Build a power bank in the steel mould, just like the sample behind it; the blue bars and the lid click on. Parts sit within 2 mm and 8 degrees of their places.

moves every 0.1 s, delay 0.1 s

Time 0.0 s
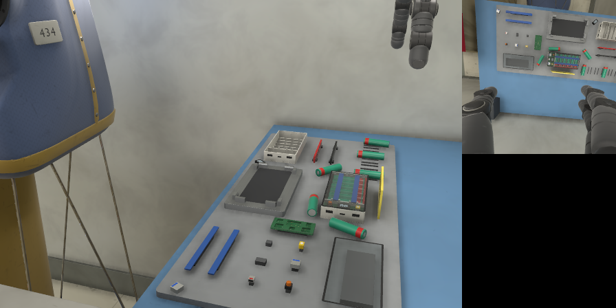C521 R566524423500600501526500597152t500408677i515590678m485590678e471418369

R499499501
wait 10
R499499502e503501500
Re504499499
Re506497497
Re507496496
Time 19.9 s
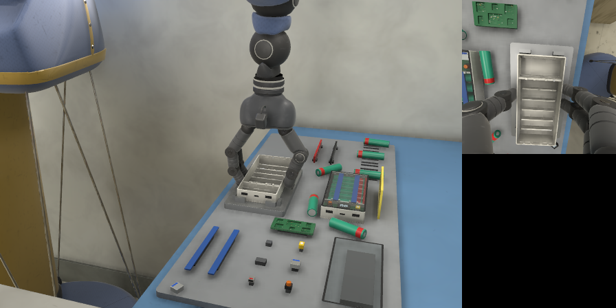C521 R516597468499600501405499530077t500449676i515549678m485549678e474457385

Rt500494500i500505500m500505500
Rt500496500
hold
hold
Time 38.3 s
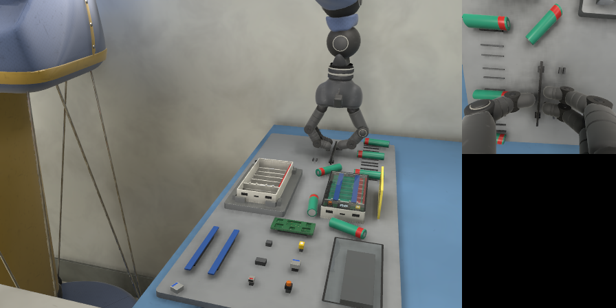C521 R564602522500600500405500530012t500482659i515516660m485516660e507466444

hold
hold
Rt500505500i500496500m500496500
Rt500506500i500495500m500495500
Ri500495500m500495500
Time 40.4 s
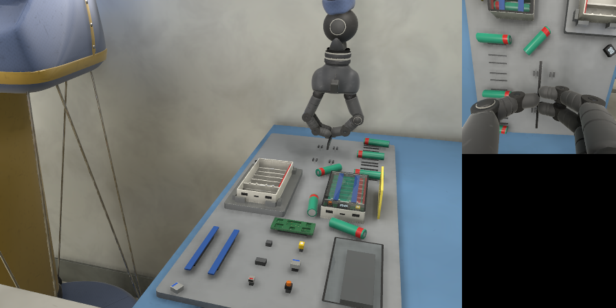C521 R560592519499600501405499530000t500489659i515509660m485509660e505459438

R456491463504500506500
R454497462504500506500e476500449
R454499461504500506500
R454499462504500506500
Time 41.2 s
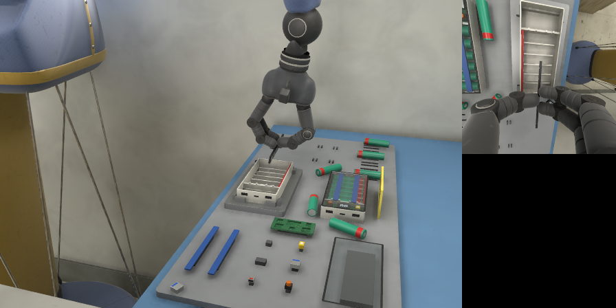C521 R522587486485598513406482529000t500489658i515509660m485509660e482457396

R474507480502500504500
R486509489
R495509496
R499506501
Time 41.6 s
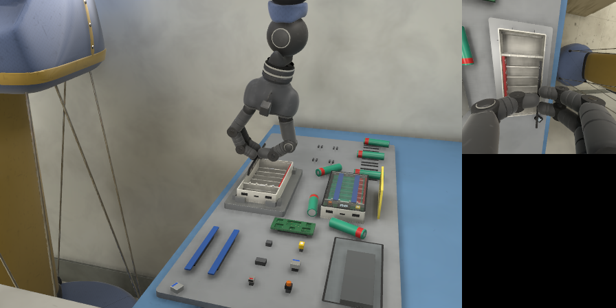C521 R513591478481597515407478528000t500489658i515509660m485509660e474459385

hold
hold
hold
hold
hold
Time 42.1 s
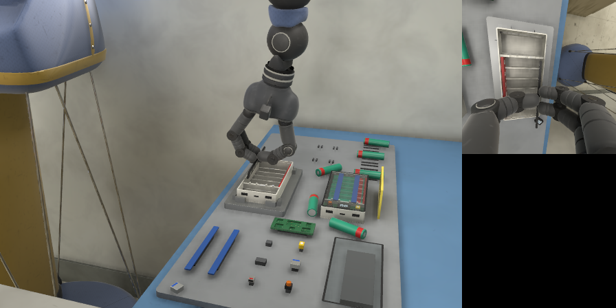C521 R512592478481597515407477528000t500489658i515509660m485509660e474460385

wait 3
Rm500497498
hold
hold
R499501502
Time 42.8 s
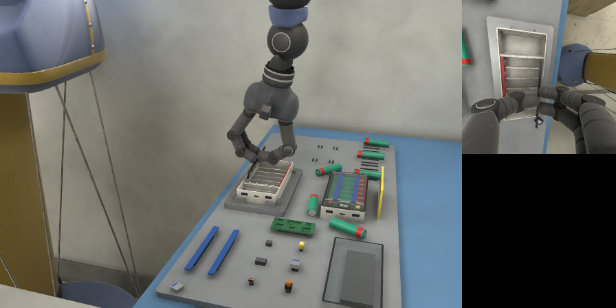C521 R513592478481597515407477528000t500489658i515509660m485509660e474460385

R499504502
R498505501
R498505501
R497503499
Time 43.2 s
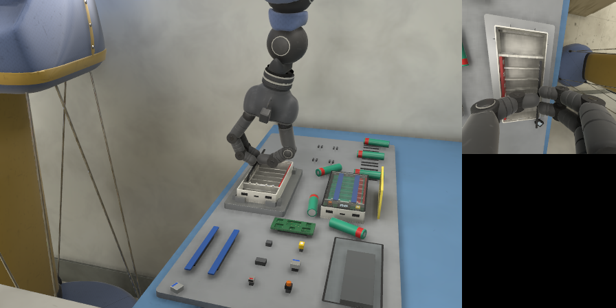C521 R512594479481597515407477528000t500489658i515509660m485509660e475461386

R496501498
R495500499499499500500
R495500501
R497501502497499501500
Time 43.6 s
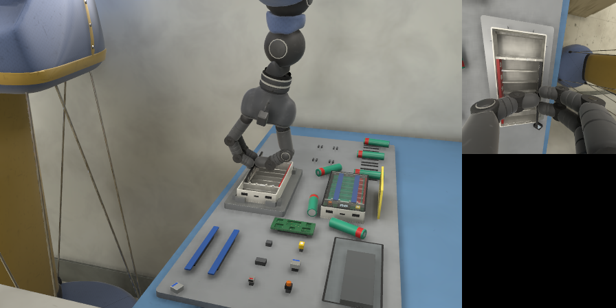C521 R511595478481597515407477528000t500489658i515509660m485509660e474462385

R498501502496499501500
R499502502496500501500
R499502502496501500500
R498502502497500498500
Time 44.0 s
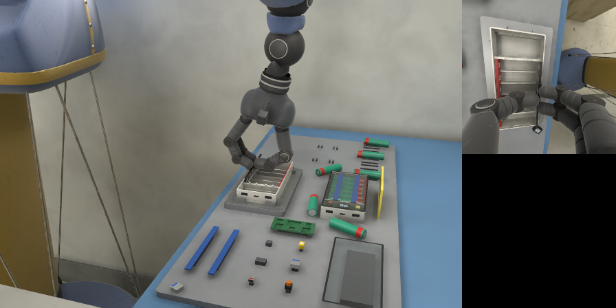C521 R511596478479597510407477529000t500489659i515509660m485509660e477462388

R498502502498500498500t500502499i500498499
Rt500501500i500499500m500499500
Rt500499500i500501500m500501500
Rt500498500i500502500m500502500
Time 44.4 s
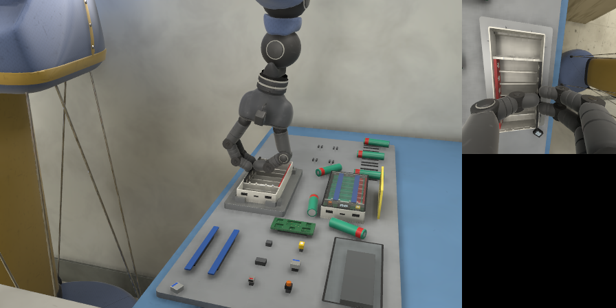C521 R510597478481598507406480529000t500489659i515509660m485509660e479462390

Rt500496500i500504500m500504500
Rt500496500i500505500m500505500
hold
hold
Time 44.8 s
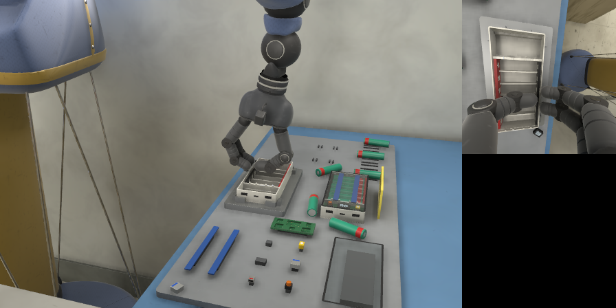C521 R510597478481598507406480529005t500485659i515513660m485513660e479462390

hold
hold
R499494501
R500490501t500496500i500503500m500503500
R503487504499498499500t500491501i500509500m500509500
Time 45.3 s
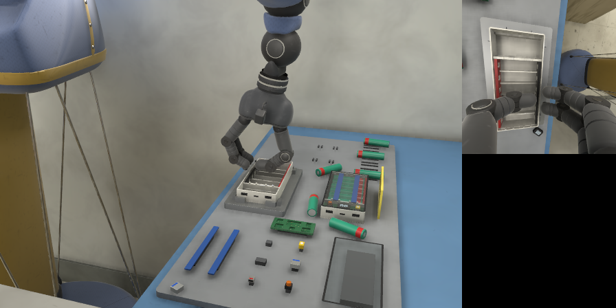C521 R510596478481598507406480529007t500484659i515514660m485514660e479461390

R508488508499495499500t500491500
R519491516499490499500e517490523
R530496524499486498500e525491534
R540498531499481497500e531492546
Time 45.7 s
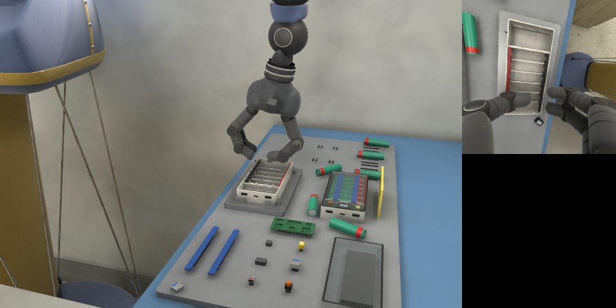C521 R516592483482598505404482519025t500475659i515523660m485523660e482458395

R545499535499478497500
R547499537499476496500
R547498537500476496500
R547498536501477496500
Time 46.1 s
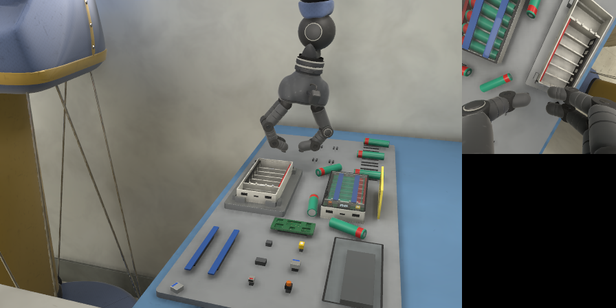C521 R536592497485599499402485488026t500474659i515523660m485523660e495455416

R548498536501477496500e521495553
R547499536501476495500
R548498537501476495500
R548499536501477496500
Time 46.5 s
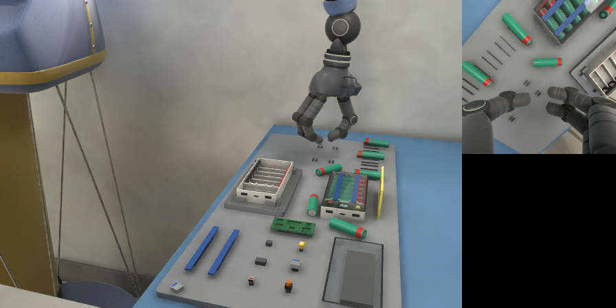C521 R556592512491599496411490455026t500474659i515523660m485523660e504452439

R548499536501477496500
R548498536502476496500
R547498535503477496500
R546498535503477496500e507515548
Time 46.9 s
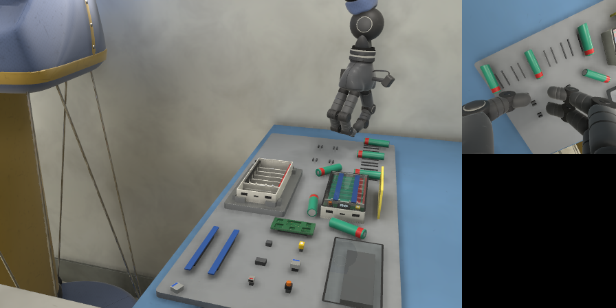C521 R577592527495600496432494427026t500474659i515523660m485523660e509453462

R544499533502478496500e506523546
R535503526502483497500e505528537
R525508519502488497500e503528528
R513511510501493498500e502524515
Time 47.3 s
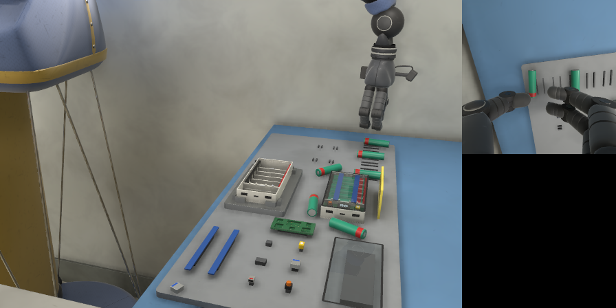C521 R592592539498600499453498412026t500474659i515523660m485523660e511460480

R504510503
R501505499
hold
hold
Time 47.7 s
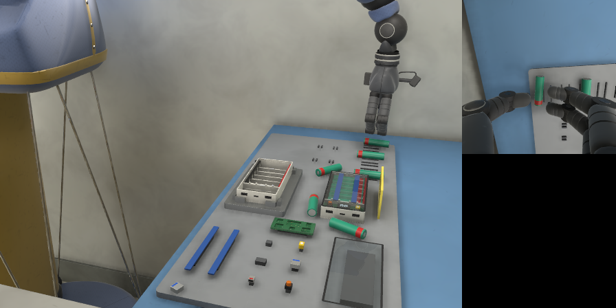C521 R596597541500600500458500409026t500474659i515523660m485523660e512466484

hold
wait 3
R498499500
hold
hold
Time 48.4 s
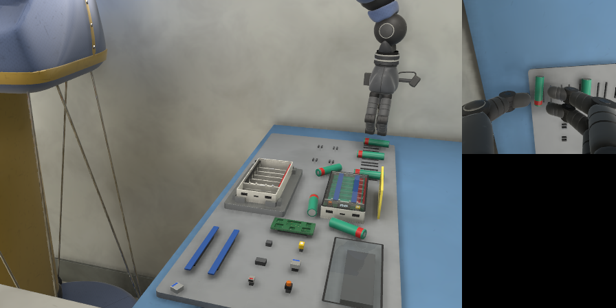C521 R596597541500600500458500409026t500474659i515523660m485523660e512466484

hold
R499502501
R499506501
R499512501e502519504
R499515500e502526502
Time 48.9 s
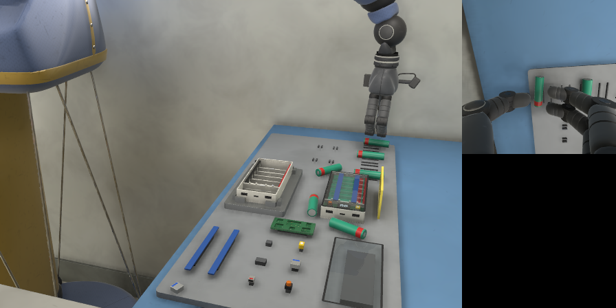C521 R596598541500600500458500409026t500474659i515523660m485523660e512467484

R499514500
R499509500
R499503501
hold
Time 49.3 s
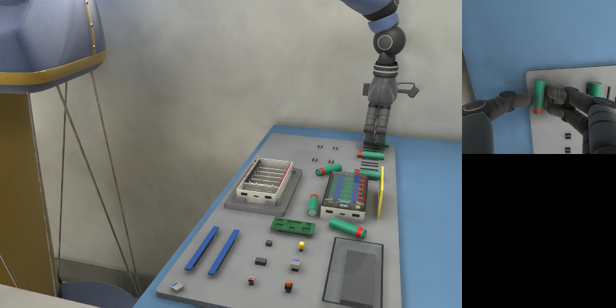C521 R596604541500600500458500409026t500474659i515523660m485523660e512474484

hold
Rt500506500i500495500m500495500
Rt500507500
Ri500495500m500495500
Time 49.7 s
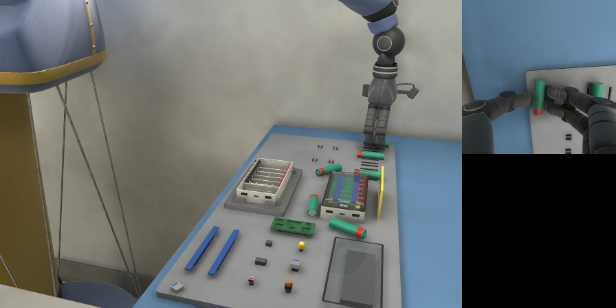C521 R596604541500600500458500409024t500476659i515522660m485522660e512474484

Rt500503500i500495500m500494500
Rt500502500i500495500m500494500
Rt500503500i500495500m500494500
Rt500499500i500494500m500500499
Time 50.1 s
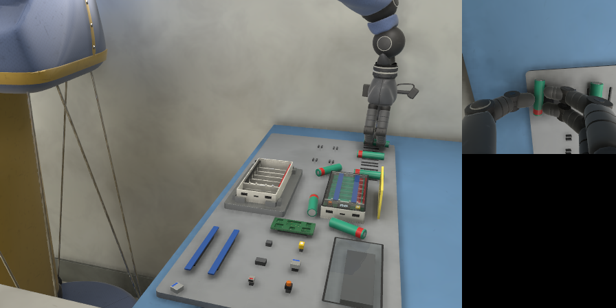C521 R596604541500600500458500409011t500482659i515516660m485515661e512474484

Rt500500499i500499499m500498499
Rt500503498i500498498m500497498
Rt500505497i500498497m500496498
Rt500505497
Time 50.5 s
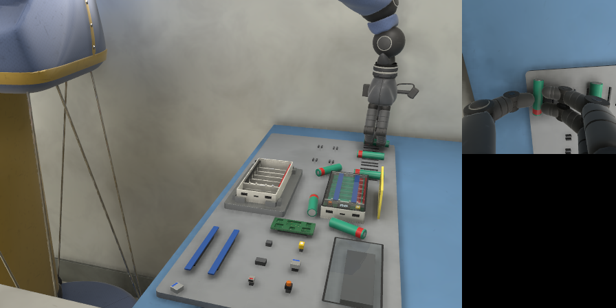C521 R596604541500600500458500409011t500481659i515514660m485514660e512474484

Rt500506497i500496498m500495498
hold
hold
R499494501
R498488500
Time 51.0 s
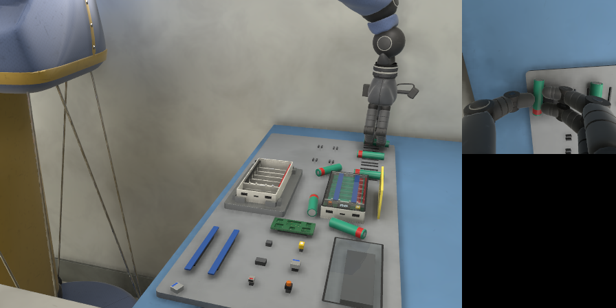C521 R596604541500600500458500409010t500481659i515514660m485514660e512474484

R496479498500503500500
R492474496499508500500
R485475491499518501500
R477481486498526503500
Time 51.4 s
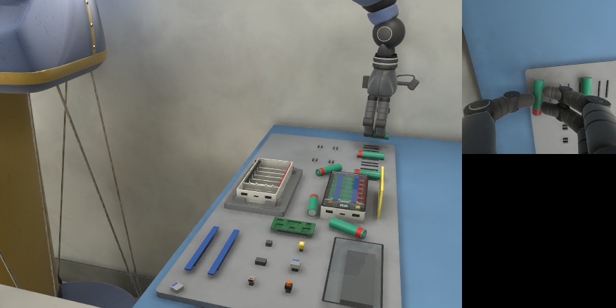C521 R595597540500600499453500411010t500481659i515514660m485514660e512469480

R472490480498533504500
R468496479498538505500
R466500477498540505500e497503469
R466500477499540506500e496498470
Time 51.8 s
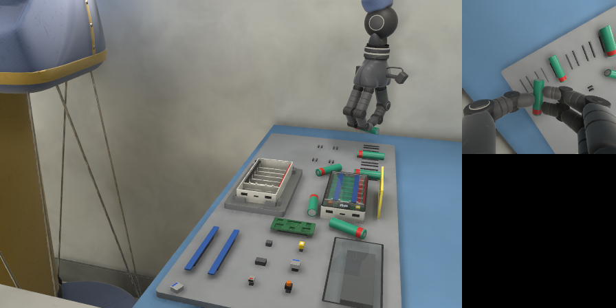C521 R584592532496600498419495441010t500481659i515514660m485514660e511468466

R467498478500540506500e494496465
R466500477500540506500e492505459
R466501476501539506500e489513451
R466499476502540506500e486507448
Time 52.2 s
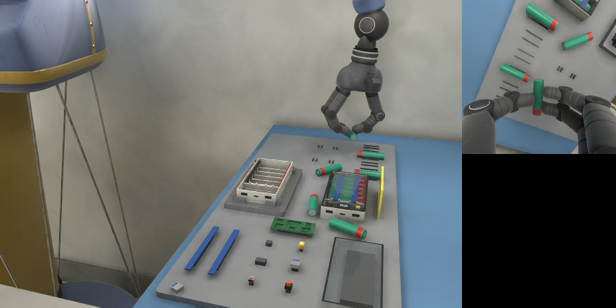C521 R570592523489599502401489495010t500481659i515514660m485514660e508466449

R466500476503540505500e482508446
R466499477503540505500e478516441
R465500477504539505500e474523437
R466500477505539504500e469525436
